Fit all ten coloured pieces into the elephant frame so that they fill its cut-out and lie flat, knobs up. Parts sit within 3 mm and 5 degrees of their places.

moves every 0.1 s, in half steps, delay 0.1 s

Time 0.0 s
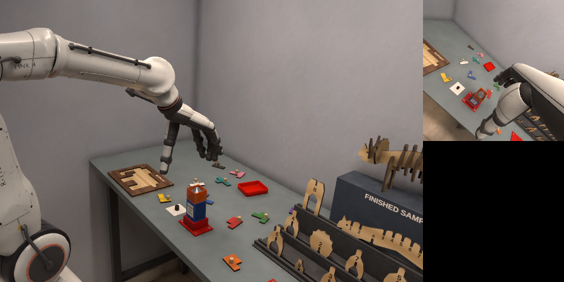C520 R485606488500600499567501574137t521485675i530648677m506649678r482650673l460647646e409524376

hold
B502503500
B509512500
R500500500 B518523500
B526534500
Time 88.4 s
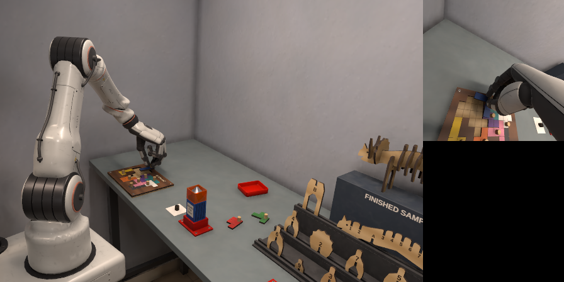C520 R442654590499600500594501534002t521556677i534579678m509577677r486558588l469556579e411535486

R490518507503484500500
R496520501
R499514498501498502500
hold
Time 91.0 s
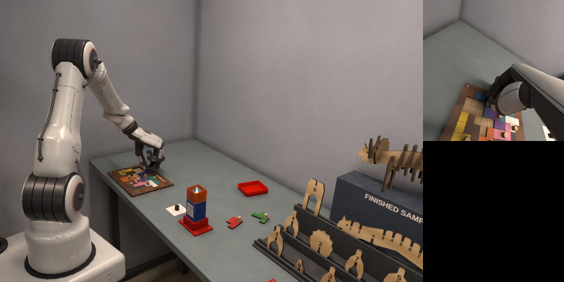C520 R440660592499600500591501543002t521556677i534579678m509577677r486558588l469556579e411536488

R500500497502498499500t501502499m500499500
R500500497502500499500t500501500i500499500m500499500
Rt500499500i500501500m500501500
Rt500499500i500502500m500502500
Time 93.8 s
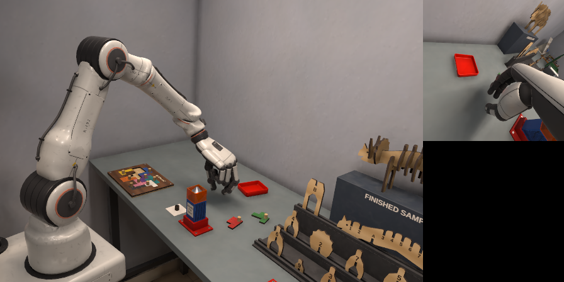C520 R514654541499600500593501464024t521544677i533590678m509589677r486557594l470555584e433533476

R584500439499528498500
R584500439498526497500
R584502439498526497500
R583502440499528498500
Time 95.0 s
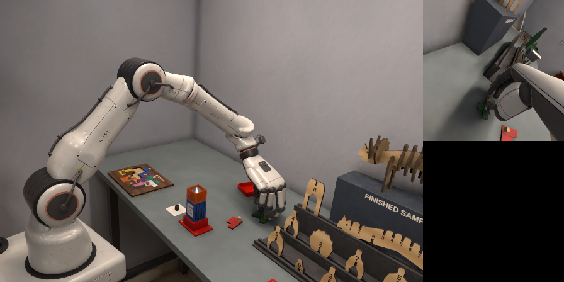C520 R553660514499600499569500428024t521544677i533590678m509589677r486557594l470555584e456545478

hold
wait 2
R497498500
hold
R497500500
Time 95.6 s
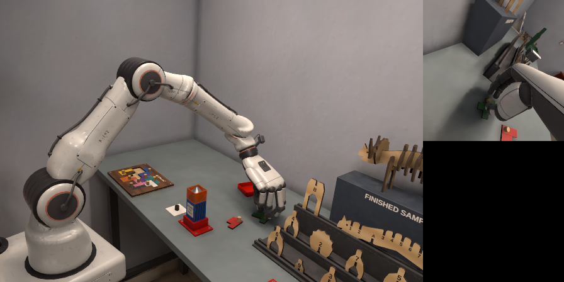C520 R553660514500600499569500428024t521544677i533590678m509589677r486557594l470555584e456545478

hold
hold
hold
R498504497
R498510497t500504500i500497500m500498501
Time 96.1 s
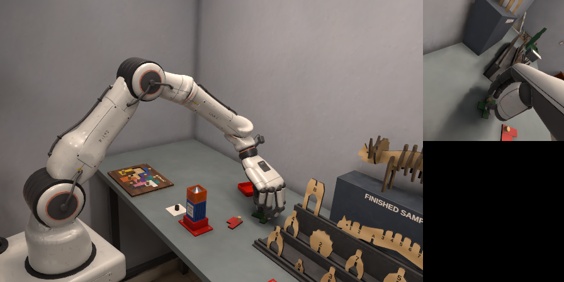C520 R553660514500600499569500428024t521544677i533590678m509589677r486557594l470555584e455545478

R499508498t500506500i500495500m500496501
R499500498500500497500t500506500m500495500
R499498498t500505500i500495500m500494500
R499498498500500500500t500505500i500495500m500494500
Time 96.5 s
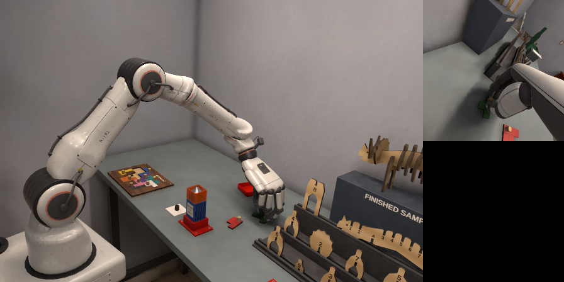C520 R552662514501600499569499428014t521550677i533585678m509584678r486557594l470555584e456546478

Rt500505500i500495500m500495500
Rt500505500i500495500m500494500
Rt500505500i500495500m500494500
Rt500502499i500499499m500499499
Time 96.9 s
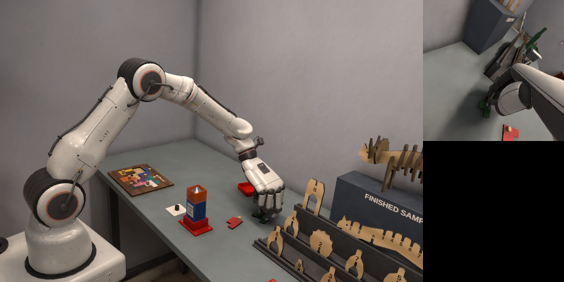C520 R553662514500600499569499428003t521554677i534580679m509577679r486557594l470555584e456546478

Rt500504498i500498499r500500498l500500498
R497498500r500500496l500501497
R497488500t501505499i499496499m500498499r500500496l500501497
R499478498t501504499r500501496l500501497
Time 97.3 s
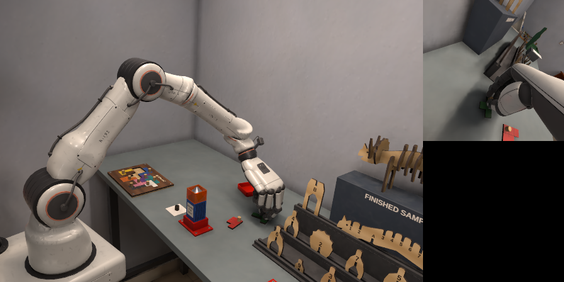C520 R552662514500600499569499428002t521556676i534579678m509578678r486557591l470556582e456546478

R499472498
R499474498
R499484498
hold
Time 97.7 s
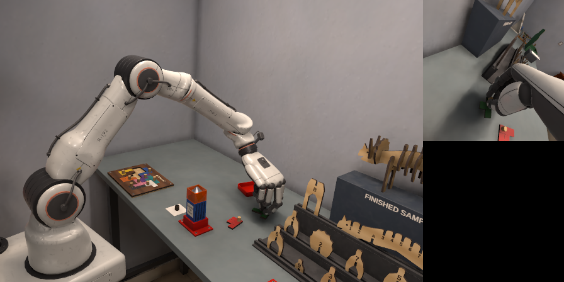C520 R552656514501600499569499428001t521556677i534579678m509577677r486558588l469557580e454544477

R499498498
hold
R497496500
R489492506500494500500
R478486511500486500500
R461484522500476500500
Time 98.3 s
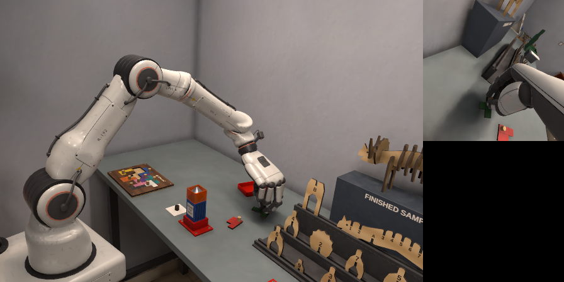C520 R552656514500600499570499429001t521556677i534579678m509577677r486558588l469557580e453543477

R449486529501468502500
R441488532501466502500
R438490531501464502500
R438492534501462502500
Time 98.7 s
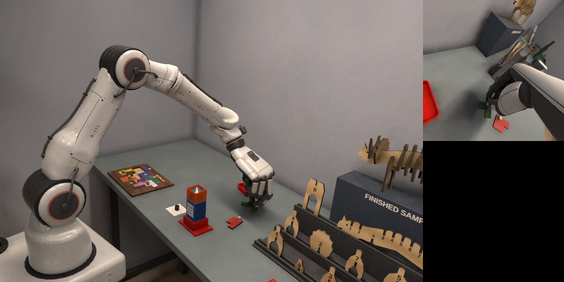C520 R542653520500600499584500446001t521556677i534579678m509577677r486558588l469557580e445537473

R438492534501462502500
R440494533501464502500
R440494533501464502500
R440494533501462502500
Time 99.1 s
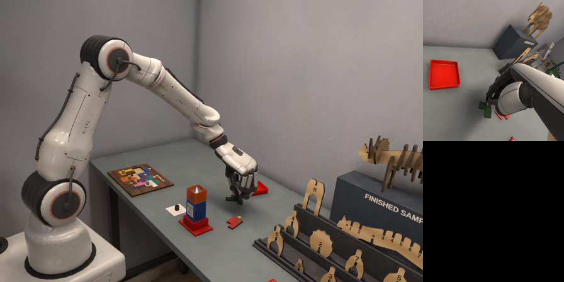C520 R529652528500600499596500471001t521556677i534579678m509577677r486558588l469557580e436531469

R440494533503462500500
R440496533503464500500
R440496533502464503500
R441496532502464503500
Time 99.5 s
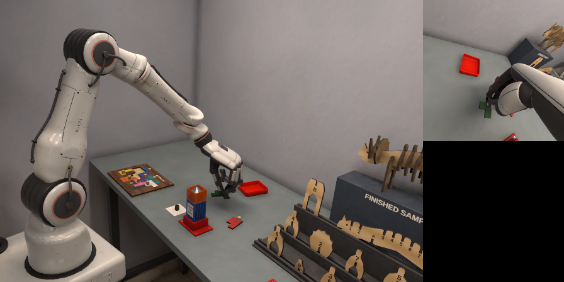C520 R516651535500600499600500499001t521556677i534579678m509577677r486558588l469557580e429528465

R442496533501464502500
R442496533501462502500
R440496533501462502500
R441496532502464503500
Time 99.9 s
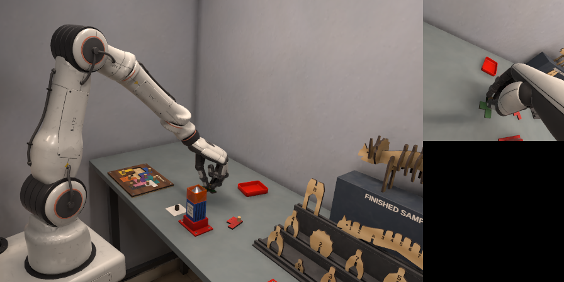C520 R503651543499600499596501527001t521556677i534579678m509577677r486558588l469557580e424526461

R442498533502464503500
R442498533502462503500
R440498533503462500500
R442498533503464500500
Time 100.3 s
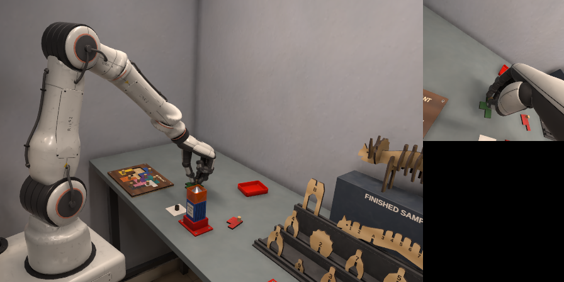C520 R491651549499600499587502550001t521556677i534579678m509577677r486558588l469557580e420525458

R442500533502464503500
R442500533502464503500
R442500533502464503500
R446500531502466503500
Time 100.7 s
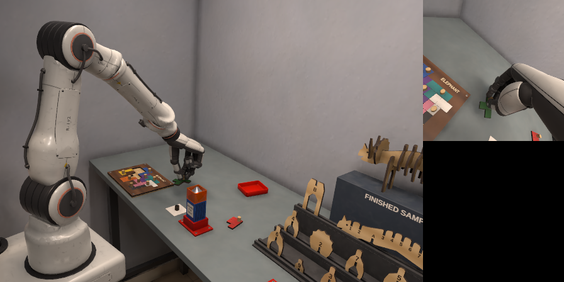C520 R478651557499600499570501572001t521556677i534579678m509577677r486558588l469557580e418524457

R450500530502468503500
R450500530502468503500
R452498529503470500500
R449498529503470500500
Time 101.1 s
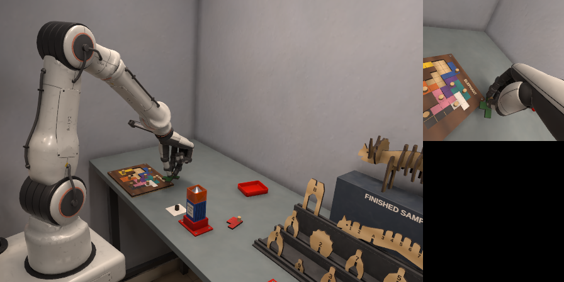C520 R466651564498600499547501588001t521556677i534579678m509577677r486558588l469557580e418525459

R446500531502468503500
R444500532502466503500
R441500535502464503500
R439498536502462503500
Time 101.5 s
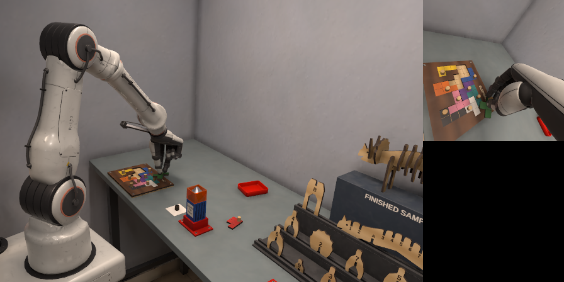C520 R456651570499600500527501596001t521556677i534579678m509577677r486558588l469557580e418525461

R439500536502462503500
R439500536502462503500
R439502536504462505500
R439504536504464505500
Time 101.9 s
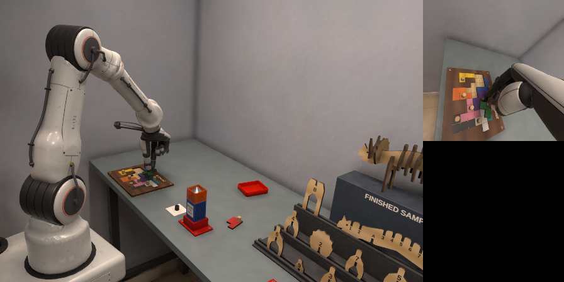C520 R443652577499600500500500600001t521556677i534579678m509577677r486558588l469557580e419527467

R442506533502466503500
R449510529502468503500
R461516522502474503500
R478522511
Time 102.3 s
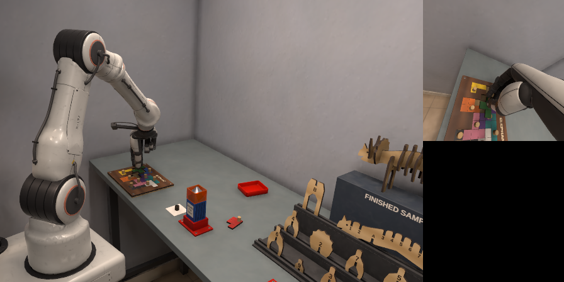C520 R429654585498600500471500596001t521556677i534579678m509577677r486558588l469557580e420530475

R492524503502496503500
R500516497
hold
hold
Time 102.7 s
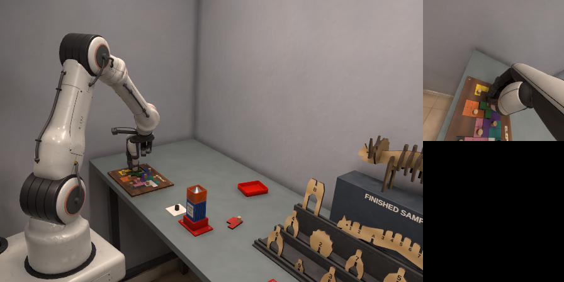C520 R426659587497600500464499593001t521556677i534579678m509577677r486558588l469557580e421532479

hold
R502500499
R502502499500500503500
R502502499
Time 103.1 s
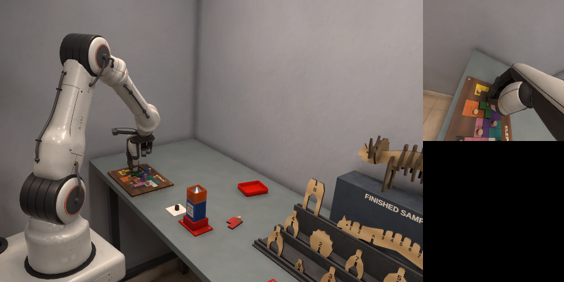C520 R426659587496600501465498593001t521556677i534579678m509577677r486558588l469557580e421532479

R500502497
R500504497
R500504497
R500502497
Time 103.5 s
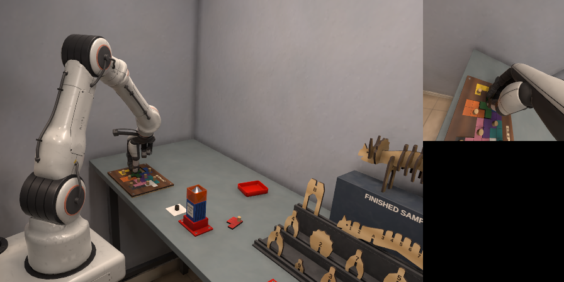C520 R426660587495600500465498594001t521556677i534579678m509577677r486558588l469557580e422533480

hold
hold
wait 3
R502496496
hold
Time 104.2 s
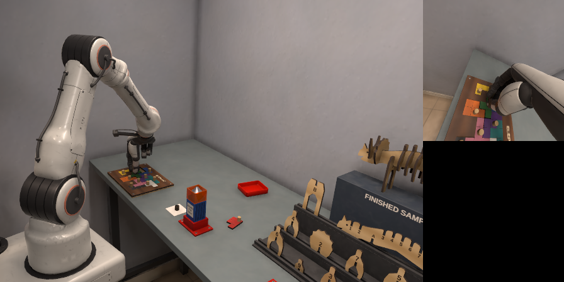C520 R426661587495600500465498594001t521556677i534579678m509577677r486558588l469557580e422533480

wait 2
R499500496
R498502494500500497500
hold
R500500497t502503499i499497499m500499500
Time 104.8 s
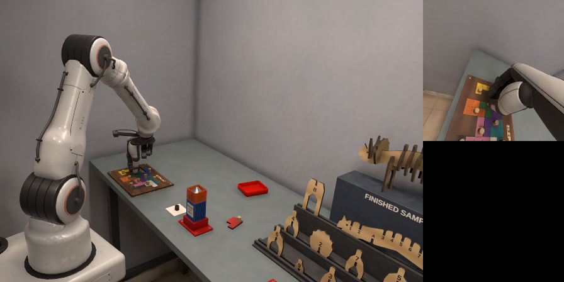C520 R426661587496600500465498593001t521556677i534579678m509577677r486558588l469557580e422533480

Rt501501500i500499500m500499500
R500498497t500499500i500501500m500501500
Rt500499500i500501500m500502500
Rt500498500i500502500m500502500
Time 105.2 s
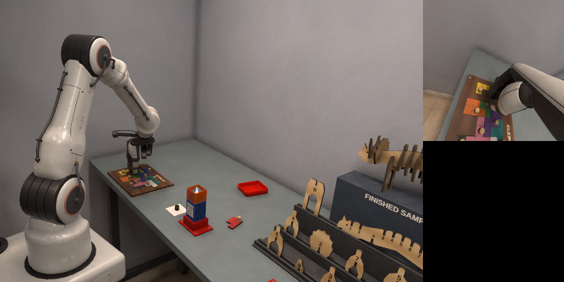C520 R426661587496600500465498593002t521555677i534579679m509577678r486558588l469557580e421533480

R500490497t500497500i500503500m500503500
R500480497t500494500i500506500m500506500r500500501l500500501
R500472497t500491500i500509500m500511500r500500503l500500502
R504472495500502500500t500492500i500506500m500508500l500500502
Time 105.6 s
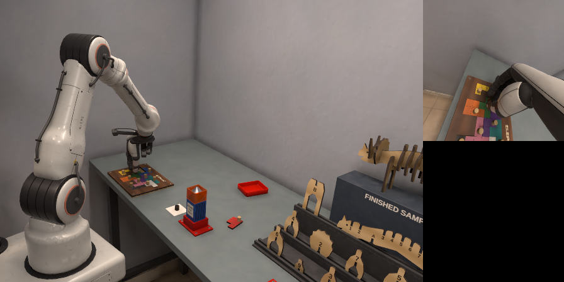C520 R426659587496600500465498593013t521550677i534585678m509583678r486558589l469557580e421532479

R523480480500510500500r500500503l500500502
R547490462498518501500r500500503l501500502
R569496448498522501500r500499502
R578496441499526498500r500499502l501499501
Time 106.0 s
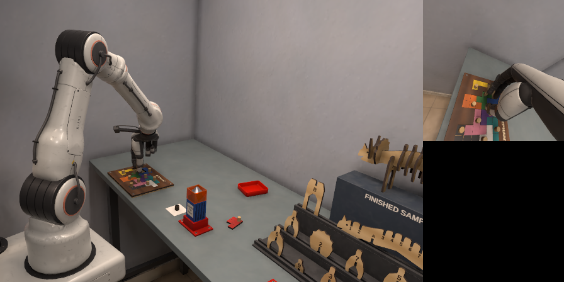C520 R431656583496600500471499596024t521544677i534589678m509589678r486558592l469557583e421530474

R585498436499530498500l500499501
R585498436497530500500l500499501
R587498437496530498500
R587498439498530497500
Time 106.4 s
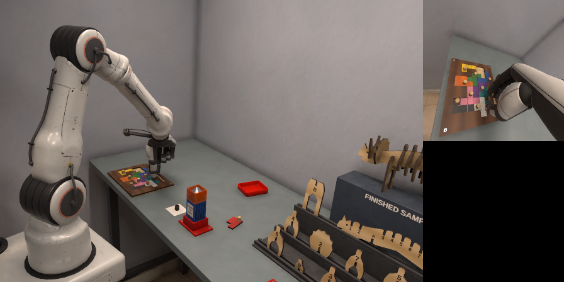C520 R451655569496600501495499600025t521544677i534589678m509589678r486557594l470555584e422527465

R587500439498528497500
R587500439498526497500
R584500439498522497500
R586500438498520497500
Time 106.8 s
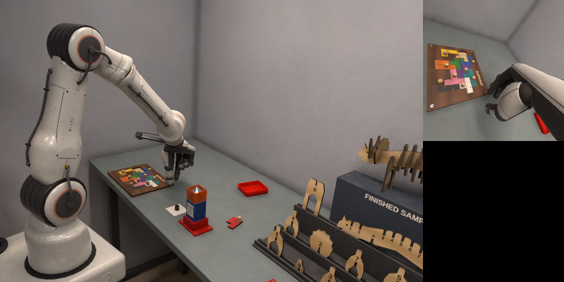C520 R468655558496600501513499599025t521544677i534589678m509589678r486557594l470555584e423525459

R587500437498520497500
R584502439496518498500
R585502436496518498500
R583504435498520497500
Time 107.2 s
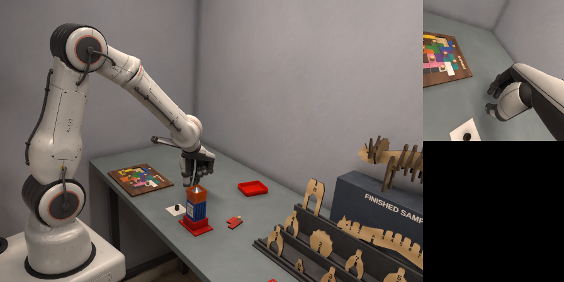C520 R486655545497600501528500596025t521544677i534589678m509589678r486557594l470555584e425525456

R581502434498522497500
R579502433498524497500
R578504431499524498500
R577506429499526498500
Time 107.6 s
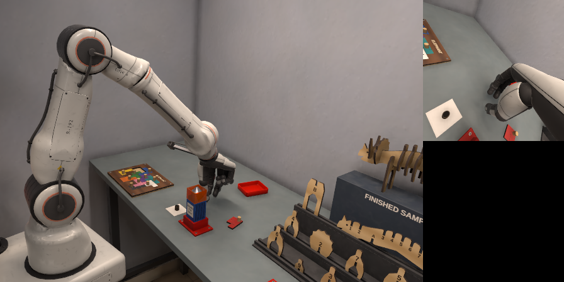C520 R504656531498600501543500590025t521544677i534589678m509589678r486557594l470555584e429526454

R576506428498528497500
R571508429498530497500
R561508439498526497500
R551510449498522497500
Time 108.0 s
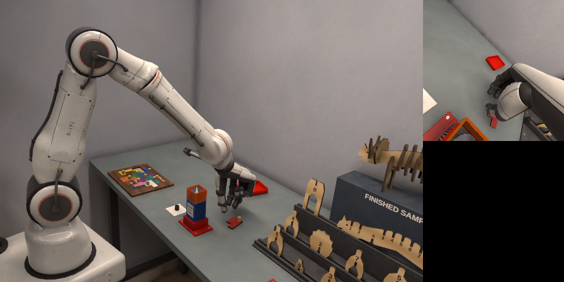C520 R520657516498600501561500579025t521544677i534589678m509589678r486557594l470555584e433527452

R537512462498516497500
R524512475498512497500
R510506487
R502502496499502498500
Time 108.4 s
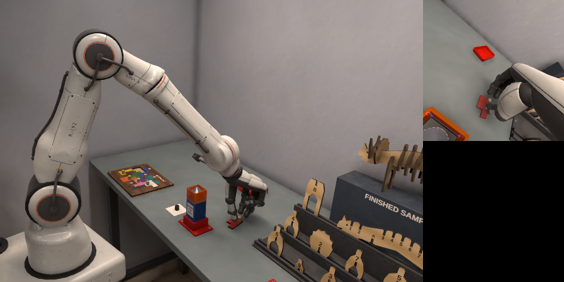C520 R529660507499600500571500570025t521544677i534589678m509589678r486557594l470555584e437528451

hold
hold
hold
hold
R497498500
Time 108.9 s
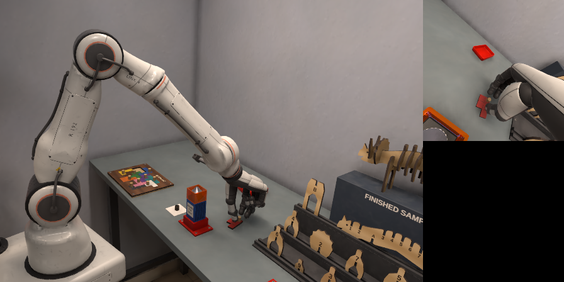C520 R529660507500600500571500570025t521544677i534589678m509589678r486557594l470555584e437528451

R496500501
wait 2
R500498500
hold
R500502500
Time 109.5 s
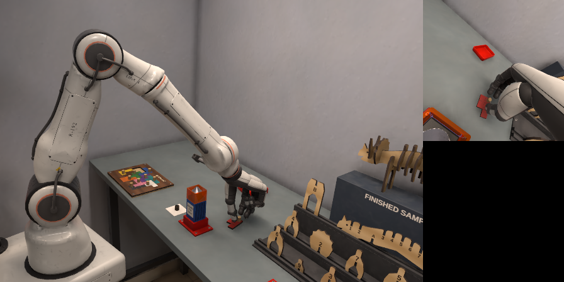C520 R529660507500600500571500570025t521544677i534589678m509589678r486557594l470555584e437528452

R499508498
R499510498t500505500i500494500m500496500
hold
Rt500505500i500493499m500496500
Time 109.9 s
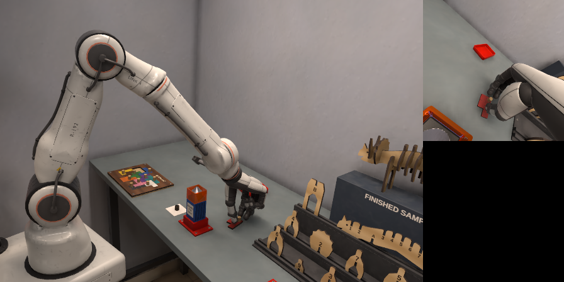C520 R529662507500600500571500570020t521546677i534586679m509587678r486557594l470555584e438528452

Rt500505500i500493499m500495500
Rt500504500
Rt500505500i500496500m500495500
Rt500505500i500496500m500495500
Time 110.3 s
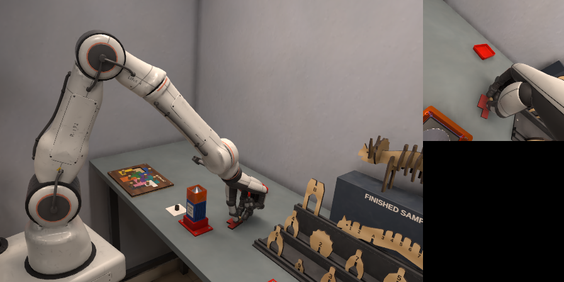C520 R529662507500600500571500570007t521552677i534578678m509581678r486557594l470555584e438528452

Rt500505500i500496500m500495500
Rt500501500i499498500m501500500
Rt500503499m500499499r499501498l501500499
R499494498i499500499r500500496l501501497
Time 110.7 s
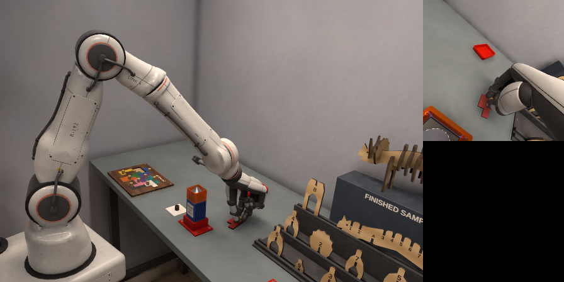C520 R529662507500600500571500570002t521554677i534576678m509579678r486557594l470555584e438528452

R499484498t501505498i500498499m500497499r500500496
R499476498r500501496l500501497
R497472500
R497478500
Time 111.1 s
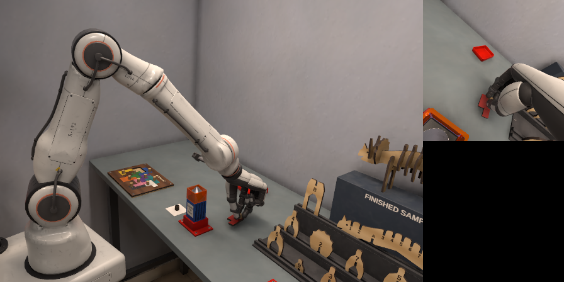C520 R529659507500600500571500570001t522555676i534576678m509579678r486558589l470557581e436527451

R500488500
hold
hold
hold
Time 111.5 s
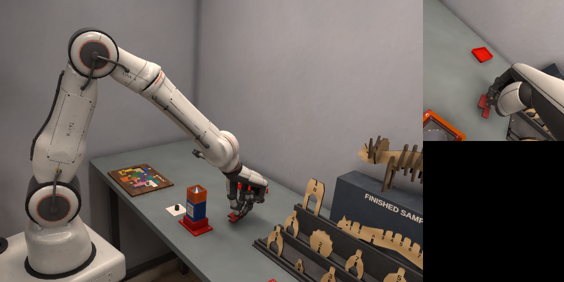C520 R529656507500600500571500570001t522555676i534576678m509579678r486558588l470557580e435527451

R490490507500496500500
R479482518500492500500
R459486541500482500500
R438494564501472502500
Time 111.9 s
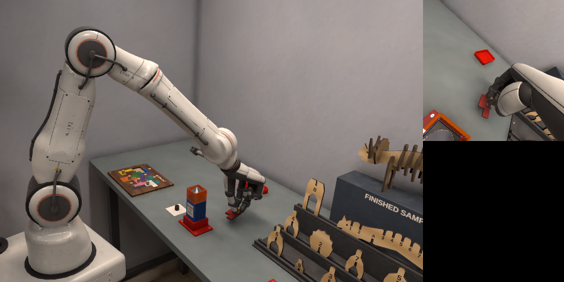C520 R526654510500600500568500573001t522555676i534576678m509579678r486558588l470557580e433526450

R427500575501468502500
R424500575501468502500
R422498576503466500500
R421498575504468502500
